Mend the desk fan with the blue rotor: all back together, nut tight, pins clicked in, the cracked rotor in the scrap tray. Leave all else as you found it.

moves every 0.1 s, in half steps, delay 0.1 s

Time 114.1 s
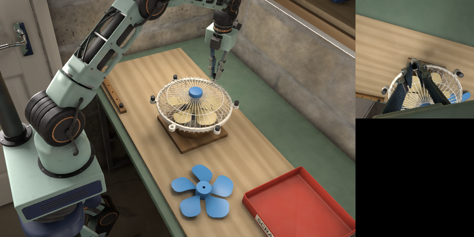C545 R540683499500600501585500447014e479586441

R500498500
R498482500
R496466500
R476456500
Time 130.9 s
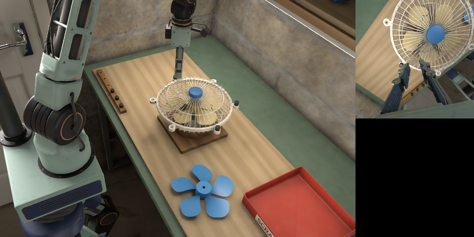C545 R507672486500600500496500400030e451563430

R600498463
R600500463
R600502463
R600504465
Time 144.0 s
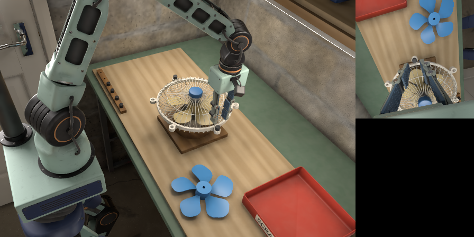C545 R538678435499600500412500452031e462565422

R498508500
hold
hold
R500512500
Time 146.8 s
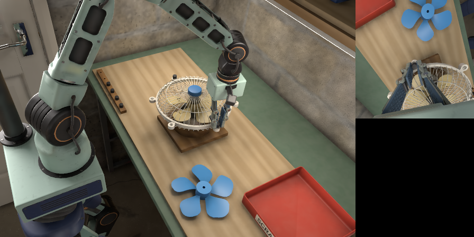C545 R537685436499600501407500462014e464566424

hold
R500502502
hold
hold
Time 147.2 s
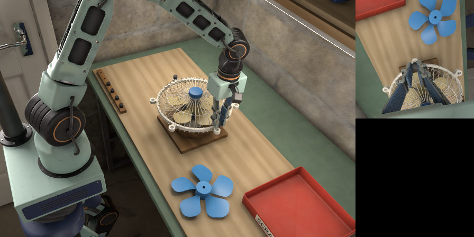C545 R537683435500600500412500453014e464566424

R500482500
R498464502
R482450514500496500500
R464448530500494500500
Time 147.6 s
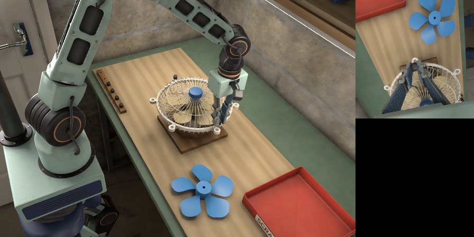C545 R537680435500600500411500453014e462565422

R442460551500492500500
R427478565500490502500
R419492571500490502500
R419498573500490500500
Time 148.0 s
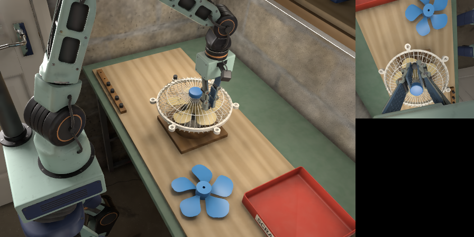C545 R528672443501600500414501449014e452560419

R417502573500490500500
R417502571500490502500
R419502573500490502500
R419504573500490502500
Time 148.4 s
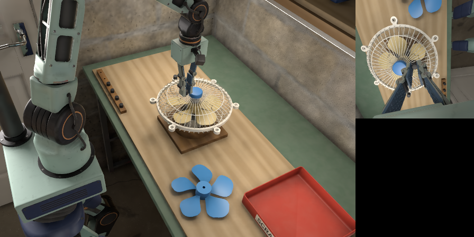C545 R509671461501600500419500442014e444558419

R417506573502490500500
R419506571502490500500
R419506571500490502500
R419508573500490502500e476508530
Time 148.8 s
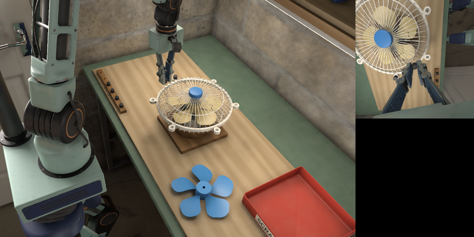C545 R491672477501600500423501436014e440558421

R419512573502490502500
R419512573502490500500
R419516571500490500500
R419518573500490500500
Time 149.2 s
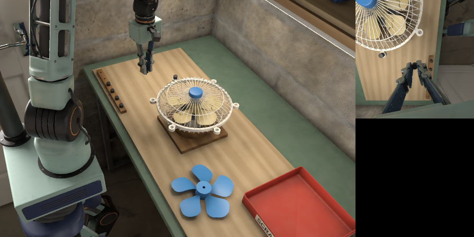C545 R474675493500600500428500431014e435560428

R421522571502490502500
R423524569502490502500
R421528569502490500500
R423532569502490500500
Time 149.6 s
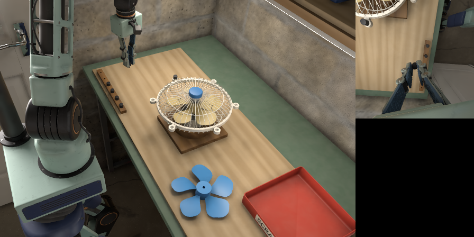C545 R457679509500600499434500425014e431564438

R425540567502490500500
R429546565502490500500
R431556561502490500500
R439566555502490502500
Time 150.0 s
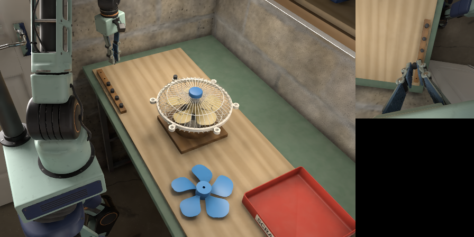C545 R440688524501600500439500421014e425573450

R450580544502490502500
R464584532502492500500
R480570518502494500500
R492550508502496500500
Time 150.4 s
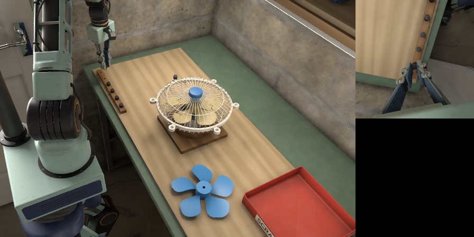C545 R429704534500600499445500416014e421584461

R500524502
hold
hold
hold
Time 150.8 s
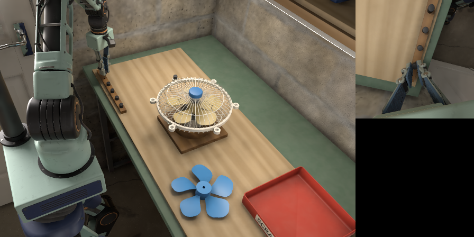C545 R428711535500600500447500415014e421588464

hold
R500502500
R496506500
R494508502
R494508502
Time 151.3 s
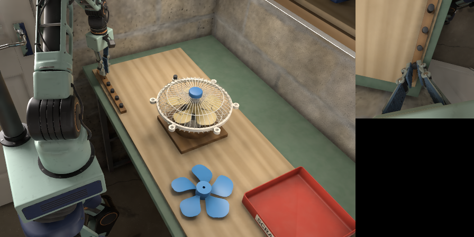C545 R428711535500600500447500415014e421588464

R496508502
R498510500
R500510500
R500512500
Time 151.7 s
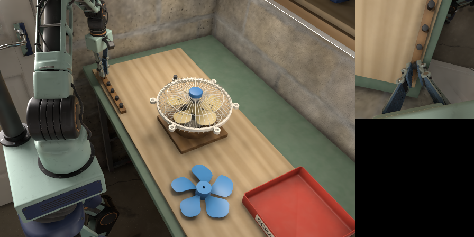C545 R427713535500600500447500415014e420589465

R500512500
R500510500
R500510500
R502512500
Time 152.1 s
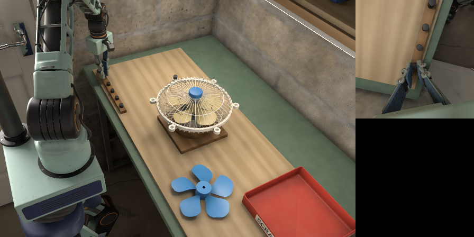C545 R427716535500600500447500415014e420591466

R502512500
R500510500
R500508500
hold
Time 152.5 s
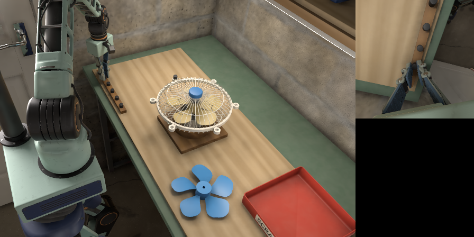C545 R427718535500600500447500415014e420592467

hold
R500502500
R500500500500500500516
hold
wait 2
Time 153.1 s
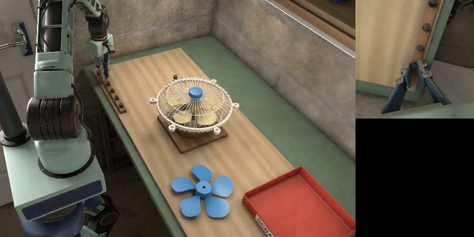C545 R427718535500600500447500415023e420592467

R500496500
R500482500
R502462498
R508434496500506500500
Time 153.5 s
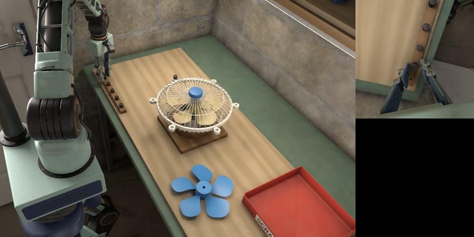C545 R427716535500600500447500415030e420591466

R516414492500512500500
R530404488500514500500
R544408480498514500500
R562416473498516500500
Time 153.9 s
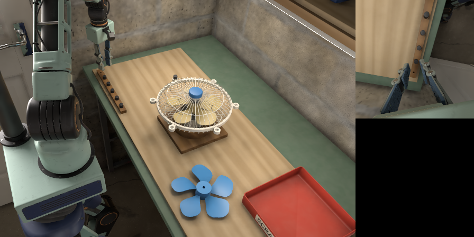C545 R431699533500600501441501419030e421582459

R572428469498516500500
R580442465500516500500
R586452463500514500500
R592462461498514500500
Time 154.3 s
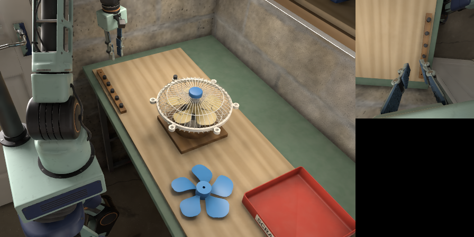C545 R445683527500600501432501427030e427573450

R596470459498516500500
R596478459500516500500
R598482457500516500500
R596488459498514500500
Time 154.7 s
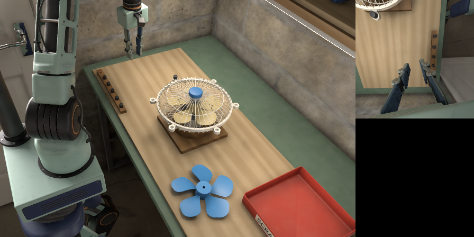C545 R466676518500600501424500435030e434569444

R598492459498514500500
R598496459500516500500
R598498457500516498500
R592510461500514498500
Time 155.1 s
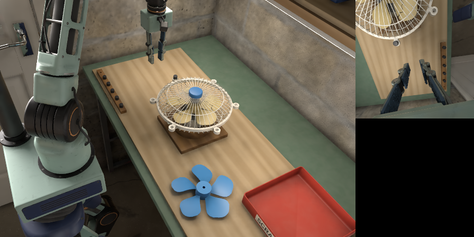C545 R487674508499600500417500444030e441568442

R578522467500514500500
R548532480500510500500
R518532494500506498500
R500522500
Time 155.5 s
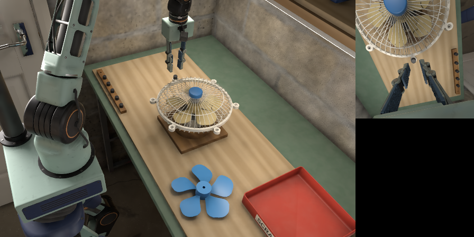C545 R503678501499600501412500453030e448570443

hold
hold
hold
R500514502
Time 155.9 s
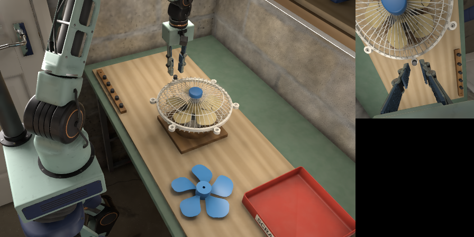C545 R503681501500600500411500454030e448571444

R502526502
R502532502
R500530502
R500518500
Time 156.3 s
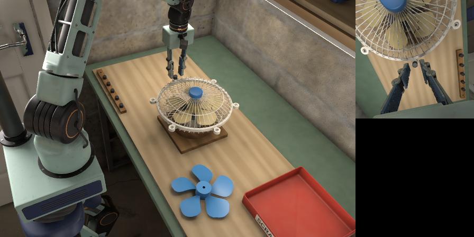C545 R503686501500600500411500454030e449573446

R500506500
hold
R498500500500500500470
hold
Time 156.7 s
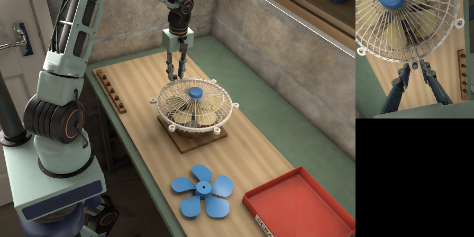C545 R503688501500600500411500454030e450573446

R500500500
hold
hold
hold
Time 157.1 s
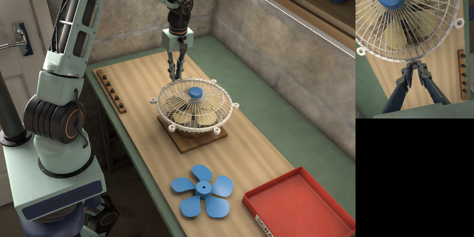C545 R503688501500600500411500454015e450573446

hold
hold
R500490500500454500500
R500482500500422500500
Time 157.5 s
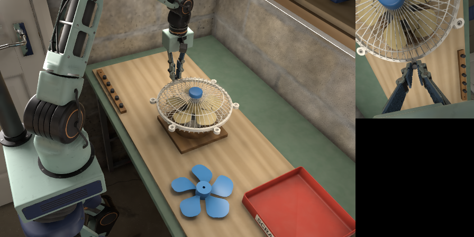C545 R503688501500600500411500454014e450573446

R500478500500482500500
R500476500502564500500
R498478502502604500500
R498480504502598500500
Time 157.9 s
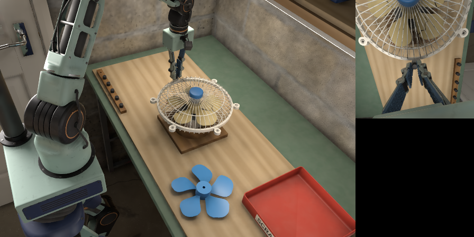C545 R503686500500600500416500446014e450573445

R498482506502522500500
R498476506502446500500
R498476506502444500500
R496482508504476500500
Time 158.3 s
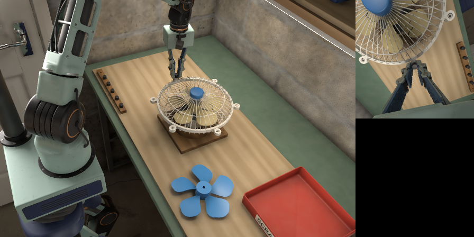C545 R504685500500600499407500463014e448573446

R498494500
R500508498
hold
R498500500
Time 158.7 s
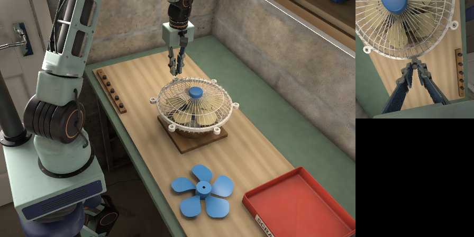C545 R503682501500600500412500453014e449572444

R494486502
R486474508
R458474522500494500500
R430486537500488500500
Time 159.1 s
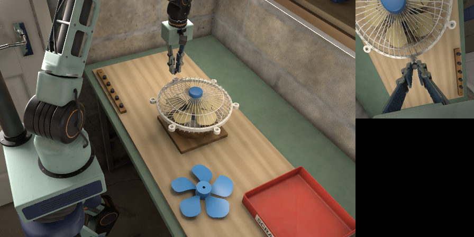C545 R502680502500600500411500454014e448571444

R410494547498486500500
R406500549498486500500
R408504549500484500500
R406506549502484502500
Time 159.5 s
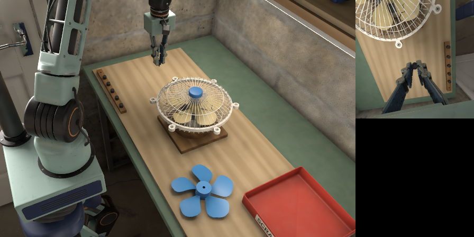C545 R485678511501600500416500445014e441570445

R406506549502484502500
R408508549500486502500
R408512549500486500500
R408518549500484500500
